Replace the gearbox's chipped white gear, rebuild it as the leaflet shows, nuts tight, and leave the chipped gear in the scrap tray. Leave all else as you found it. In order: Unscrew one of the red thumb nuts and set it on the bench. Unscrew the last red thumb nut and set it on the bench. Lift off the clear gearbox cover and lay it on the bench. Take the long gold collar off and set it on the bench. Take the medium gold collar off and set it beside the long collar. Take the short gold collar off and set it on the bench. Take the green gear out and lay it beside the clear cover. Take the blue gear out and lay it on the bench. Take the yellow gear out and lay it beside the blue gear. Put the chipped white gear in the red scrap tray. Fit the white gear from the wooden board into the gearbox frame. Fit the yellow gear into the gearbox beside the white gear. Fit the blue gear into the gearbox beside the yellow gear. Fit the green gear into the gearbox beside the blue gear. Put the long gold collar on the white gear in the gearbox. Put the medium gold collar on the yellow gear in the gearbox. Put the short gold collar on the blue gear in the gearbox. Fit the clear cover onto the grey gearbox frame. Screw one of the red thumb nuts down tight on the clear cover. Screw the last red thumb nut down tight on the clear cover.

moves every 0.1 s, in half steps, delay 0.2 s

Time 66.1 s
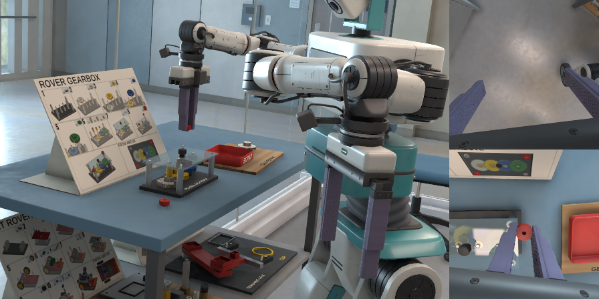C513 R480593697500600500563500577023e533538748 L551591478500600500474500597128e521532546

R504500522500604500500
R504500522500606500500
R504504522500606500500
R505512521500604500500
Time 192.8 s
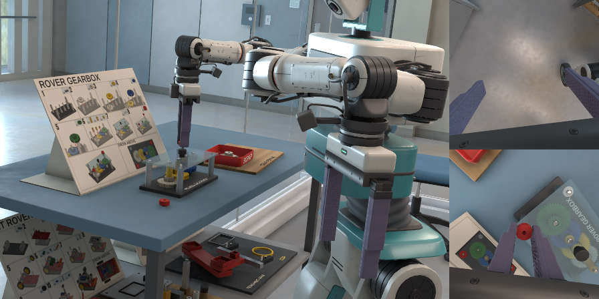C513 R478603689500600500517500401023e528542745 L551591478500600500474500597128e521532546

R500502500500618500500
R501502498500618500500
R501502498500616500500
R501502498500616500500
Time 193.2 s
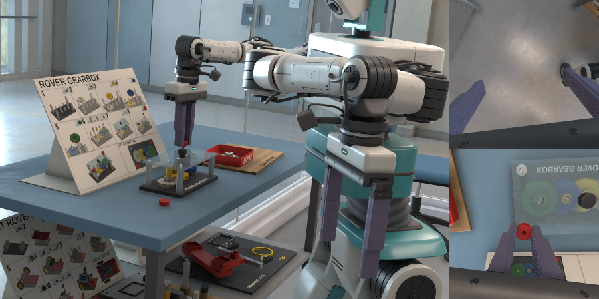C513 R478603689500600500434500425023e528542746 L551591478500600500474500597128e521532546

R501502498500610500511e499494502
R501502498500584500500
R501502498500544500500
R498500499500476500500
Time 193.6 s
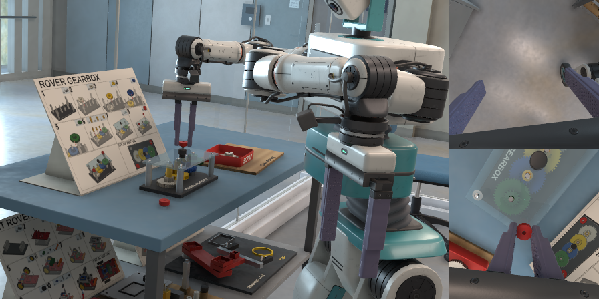C513 R478603689500600500400500503023e528541746 L551591478500600500474500597128e521532546

R497498501500414500500
R500500500500388500500
R500500500500384500500
R500500500500384500500
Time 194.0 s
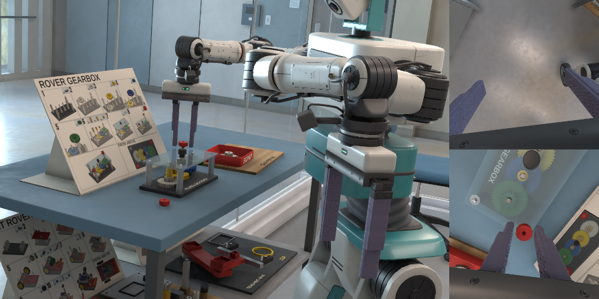C513 R478603689500600500400500491034e527541745 L551591478500600500474500597128e521532546

R500500500500384500500
R500500500500384500500
R500500500500384500500
R500500500500382500500
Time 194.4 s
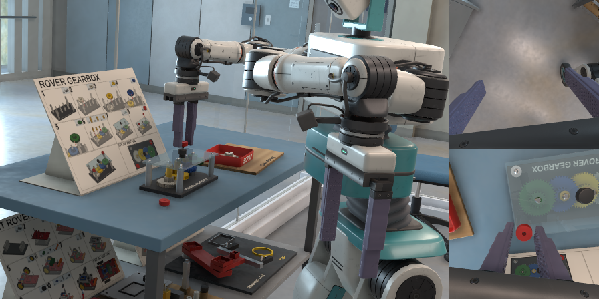C513 R478603689500600500444500417034e528542745 L551591478500600500474500597128e521532546

R500500500500382500500e501494503
R500500500500384500500
R500498500500384500500
R500500500500384500500
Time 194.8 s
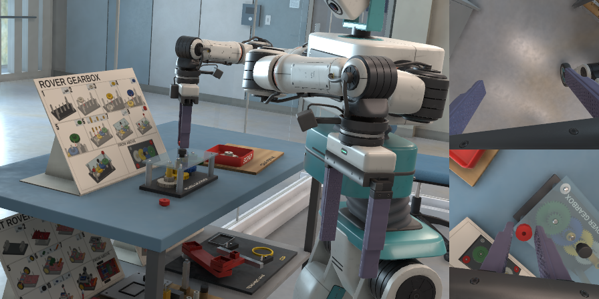C513 R478603689500600500530500405034e527542745 L551591478500600500474500597128e521532546

R498500499500384500500
R500500500500384500500
R500500500500384500500
R500500500500384500500
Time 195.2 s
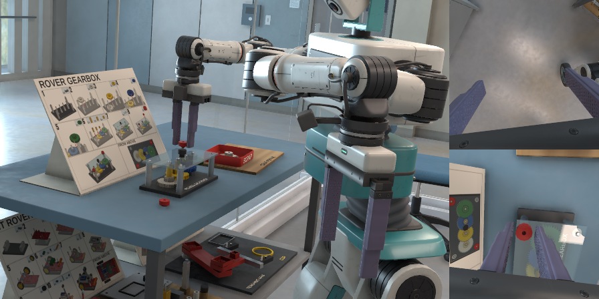C513 R478603689500600500593500464034e528542745 L551591478500600500474500597128e521532546

R500500500500384500500
R500500500501384498500e497494501
R500500500501384498500
R500500500500384500500
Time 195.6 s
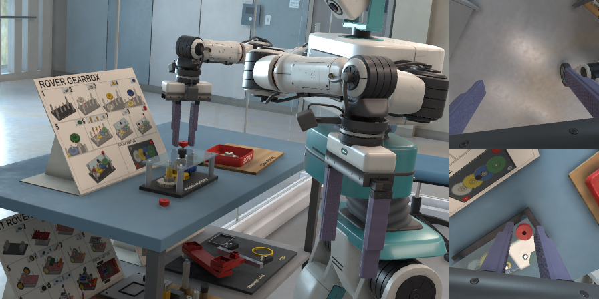C513 R478603689499600500587501550034e528542746 L551591478500600500474500597128e521532546

R502502501500384500500
R500500500500384500500
R500500500500388500466
R500500500500416500500
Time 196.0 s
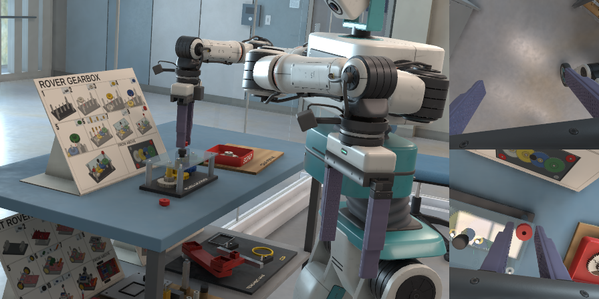C513 R478603689500600500516500599034e528541746 L551591478500600500474500597128e521532546

R500500500500456500500
R500500500500524500500
R500500500500586500500
R500500500500612500500
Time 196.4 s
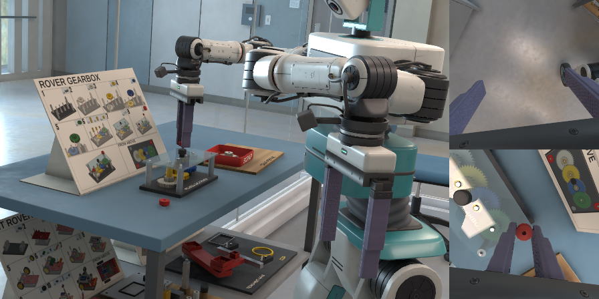C513 R478603689500600500456500590025e528542746 L551591478500600500474500597128e521532546

R500500500500616500500
R500500500500616500500e499494502
R500500500500616500500
R500500500500616500500
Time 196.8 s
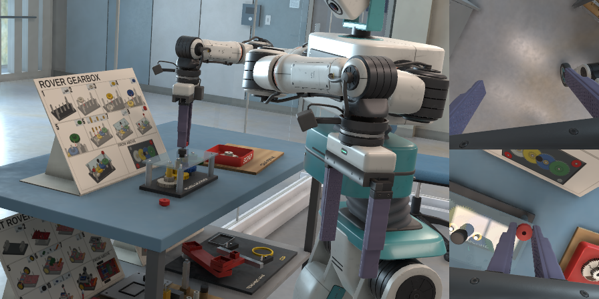C513 R478603689500600500529500596024e528542746 L551591478500600500474500597128e521532546

R500500500500616500500
R500500500500618500500
R500500500500618500500
R500500500500616500500
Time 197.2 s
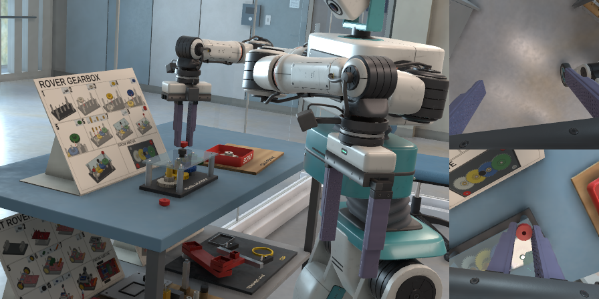C513 R478603689500600500593500538024e528542746 L551591478500600500474500597128e521532546

R500500500500616500500
R500500500500616500500
R500500500500616500500
R500500500500616500500e501494503
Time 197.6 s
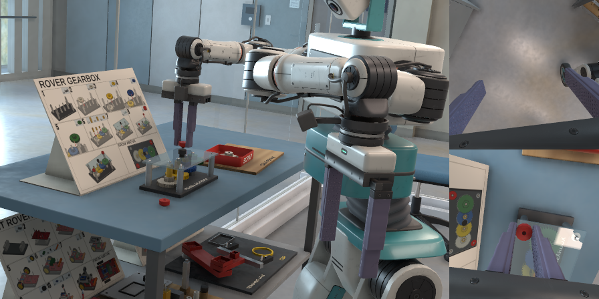C513 R478603689500600500587500451024e528542745 L551591478500600500474500597128e521532546

R500500500500616500500
R500500500500618500500
R500500500500618500500
R500500500500616500500
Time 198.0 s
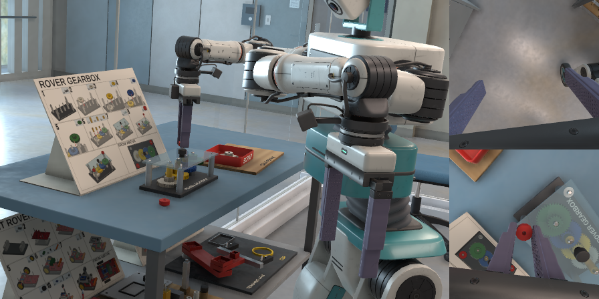C513 R478603689500600500517500401024e527541745 L551591478500600500474500597128e521532546

R500500500500616500500
R500500500500616500500
R500500500500616500500
R500500500500616500500
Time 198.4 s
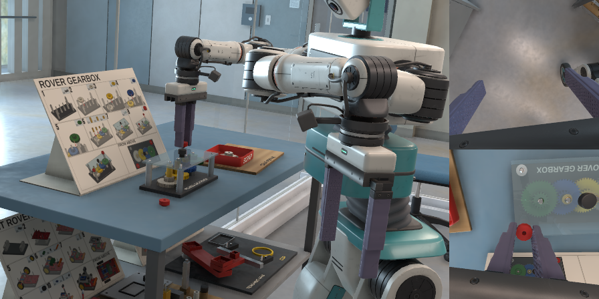C513 R478603689500600500434500425024e527542745 L551591478500600500474500597128e521532546

R500500500500612500510e501494503
R500500500500584500500
R500500500500552500500
R500500500500526500500
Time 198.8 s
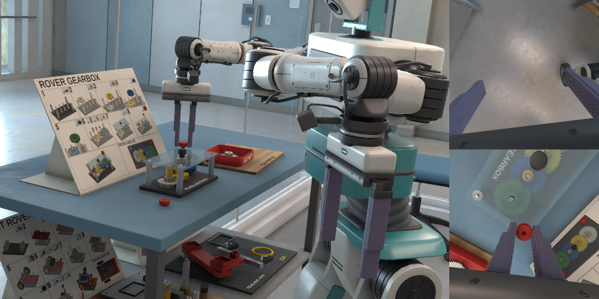C513 R478603689500600500400500503024e528542745 L551591478500600500474500597128e521532546

hold
hold
hold
hold
